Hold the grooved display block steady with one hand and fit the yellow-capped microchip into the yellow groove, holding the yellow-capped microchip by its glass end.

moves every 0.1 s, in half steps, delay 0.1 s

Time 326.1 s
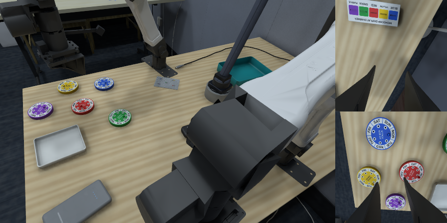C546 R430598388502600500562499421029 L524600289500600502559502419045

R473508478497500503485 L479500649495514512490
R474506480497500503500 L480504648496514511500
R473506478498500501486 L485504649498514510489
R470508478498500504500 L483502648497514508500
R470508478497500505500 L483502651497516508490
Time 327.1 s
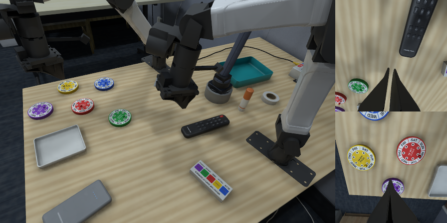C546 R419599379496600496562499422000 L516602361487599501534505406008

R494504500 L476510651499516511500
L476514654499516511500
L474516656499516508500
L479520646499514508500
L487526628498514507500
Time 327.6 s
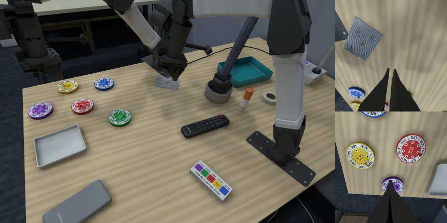C546 R418599378496600495562499422000 L511604398478598504521509403008

L498528598497510503500
L501526565497508500500
L505520536496504498500
hold
L503510503
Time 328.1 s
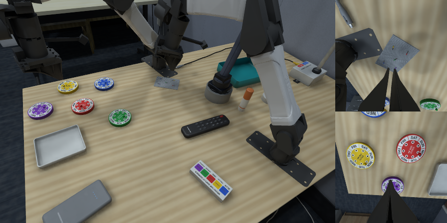C546 R418599378496600495562499422000 L511608413476597506514509401008

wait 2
L504526502493502498500
L504542505
L504552505493504498500
L506552500493504498500
L506552498
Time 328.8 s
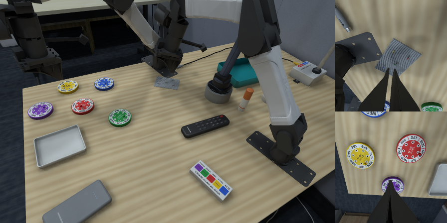C546 R418599378496600495562499422000 L511613414477597504513507401008

L507552499492502497500
L507548499
L504540499493502498500
L502528499
L500522500496502501500
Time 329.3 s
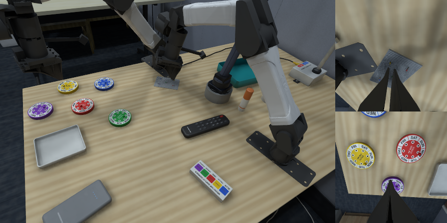C546 R418599378496600495562499422000 L512620413479598501512504401008

hold
hold
hold
L501520504499502498500
L499524508500502497500
L501528507
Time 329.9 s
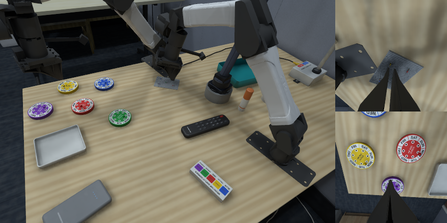C546 R418599378496600495562499422000 L512621414479598501512504401008

L501526507
L501522507
hold
hold
hold
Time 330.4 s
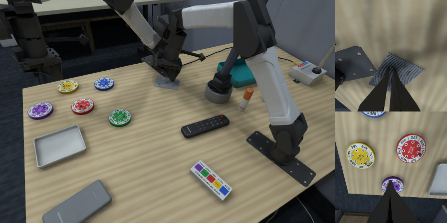C546 R418599378496600495562499422000 L512622414479598501512504401008

hold
L501522507500502497497
hold
hold
hold
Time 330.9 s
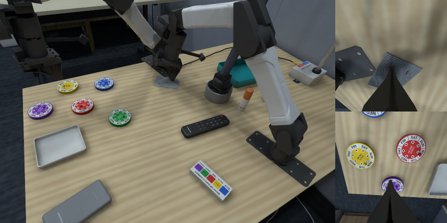C546 R418599378496600495562499422000 L512622414479598501512504401001

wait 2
L500500506
L501474502502500499500
L505446488500494497500
L512424465499482498500
L517420432501460502500
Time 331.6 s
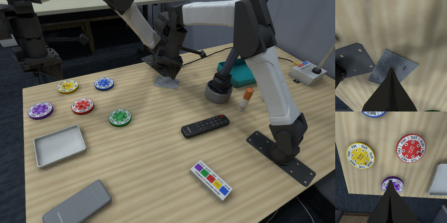C546 R418599378496600495562499422000 L513616411482598498517501401001

L516432400502442506500
L522458374500432506500
R501506502502498499500 L524480373497428505500
R510506499501488502500 L528496371495428504500
R524508495501476507500 L528500371496428501500
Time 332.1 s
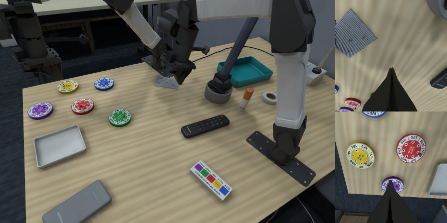C546 R419600378496600495564499423000 L519608383484598486565500424001

R564508481499456514500 L528498371497428503500
R597500465494438521500 L528498371497428503500
R618494455493426528500 L531500372496428501500
R616496454492424531500 L534502375497430500500
R616504457494422532500 L537502375496430498500
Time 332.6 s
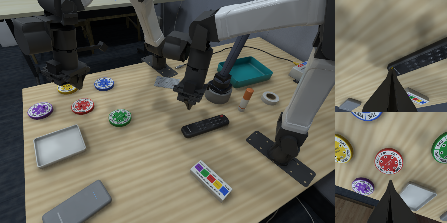C546 R441603369484598487592510463000 L525609352496597477596498474001

R616510459495420534500 L538500374496428498500
R617514461493420535500 L537502375496428495500
R615512461492422536500 L539506375498430494500
R616510459492422539500 L542510375498428494500
R613508456492424539500 L546512383498430494500
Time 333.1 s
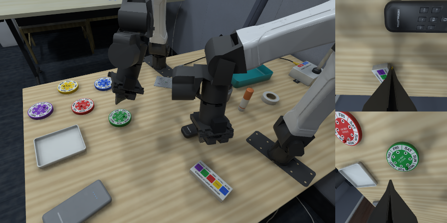C546 R471607357474590466589536527000 L531611322512597477594496533001

R614508454490428538500 L546516398500436494500
R612508452491432535500 L544520416500444494500
R612508449489434533500 L535520440500458497500
R611516445491438529500 L521518460500472497500
R609526439493444525500 L511514479
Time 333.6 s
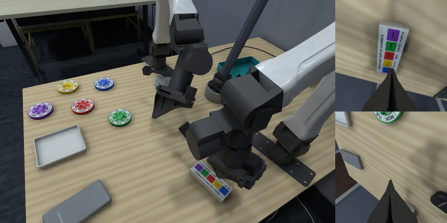C546 R499608344477579443549560563000 L539614303523596484573494568001

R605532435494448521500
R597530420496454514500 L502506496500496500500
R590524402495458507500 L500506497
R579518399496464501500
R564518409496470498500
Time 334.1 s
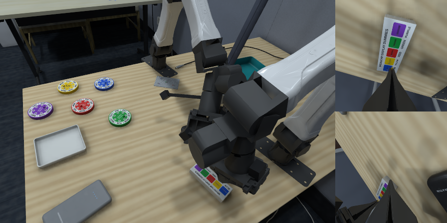C546 R520615325492576436518565574000 L539615302524596485572493569001

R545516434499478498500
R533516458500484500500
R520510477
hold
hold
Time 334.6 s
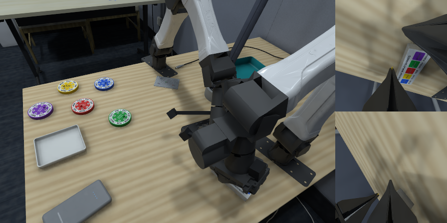C546 R526617317498576435510565575000 L539615302524596485572493569001

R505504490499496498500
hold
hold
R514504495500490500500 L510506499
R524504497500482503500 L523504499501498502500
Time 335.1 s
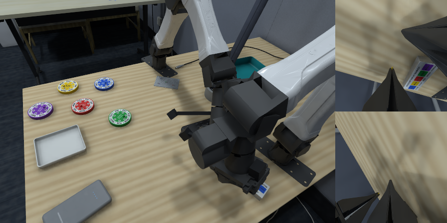C546 R527617316500575434508565575000 L540615302524596485572493569001

R537500502502470506500 L543498500503498503500
R550500509502460509500 L558492500503498503500
R559498515502454509500 L566492503504498505500
R560494517502452509500 L570496507505498503500
R560488511501452507500 L569504509
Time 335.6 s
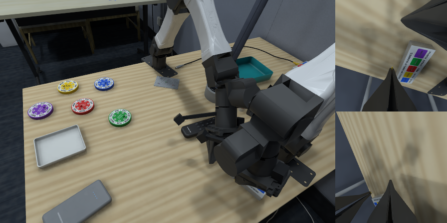C546 R537618318513578439481563576000 L553614302523596487570492571001

R558484505501454507500 L559512510506500500500
R551486501501460507500 L545516509
R546488492500468506500 L529514506504500499500
R539492487498480501500
R528504489
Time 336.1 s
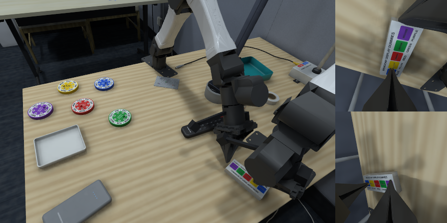C546 R547616317526579444458561567000 L563617303525596490570489571001

hold
hold
R508512503
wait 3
R508520503504494502500 L500506500
R505532506508494503500 L503508500
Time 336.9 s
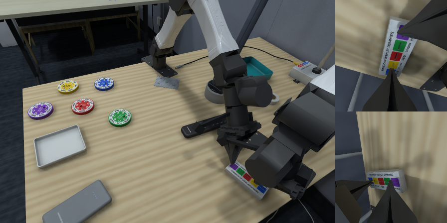C546 R548616317526579444457561566000 L563617303525596490570489571001

R502554520515494505500 L503510500
R498570534522494507500 L500508500501500502500
R495564531519494507500
R495564531
R494564532521496506500
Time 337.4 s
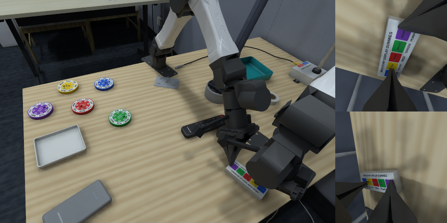C546 R549619317526581447454559567000 L563618303525596491570489571001

hold
hold
L500506500501506502500
L500508500501508502500
L498508501501506502500
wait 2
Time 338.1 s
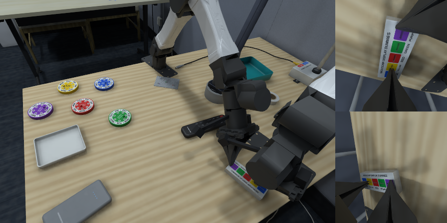C546 R548619317526581447455559567000 L563619303524596490572489568001

hold
L500504500501502502500
hold
hold
hold
L498504501
L497504503
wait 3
L496502501
L494502502503500503500
hold
hold
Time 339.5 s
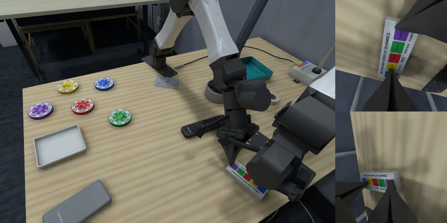C546 R548619317526581447455559567000 L563619303524597491573489568001

hold
L497502500500500503508
hold
L496502501
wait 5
R498532515513498502500 L496490498
R500502503506502500500 L496478498
R500488506504500499500 L495468497498500504500
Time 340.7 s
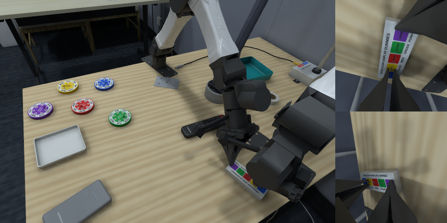C546 R548619317526580446455559567000 L564618303524597491572488568009

R492476509503500500510 L493462495498500504507
R484454524502500499509 L495450491
R467442542502500499510 L497440487500500503507
R460442548 L495438483
R459454544502500499522 L495446483500502503507
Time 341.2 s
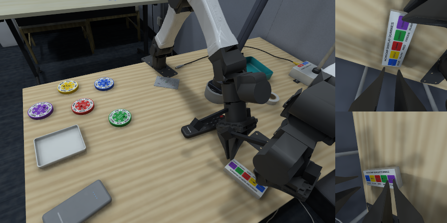C546 R544612322526581447455558568018 L563608301523597490572490568023

R468470533 L497462487
R478482527 L499476493
L500486497503500497500
R492494512 L502492499
hold
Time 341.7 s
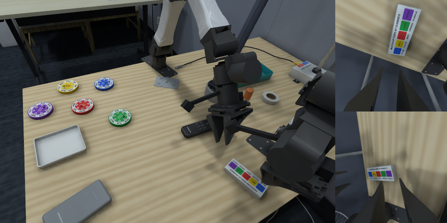C546 R539606326525581447456558568030 L562601299522597489573491568030

hold
hold
hold
hold
hold
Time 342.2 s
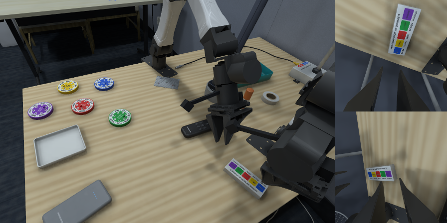C546 R539606327525581447456558568030 L562601299522597489573491568030

hold
hold
hold
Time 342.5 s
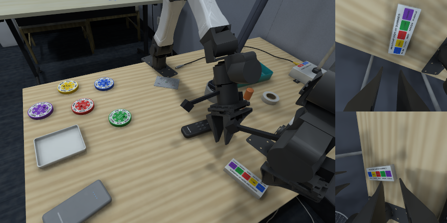C546 R539606327525581447456558568030 L562601299522597489573491568030

hold
hold
hold
hold
hold
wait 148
done
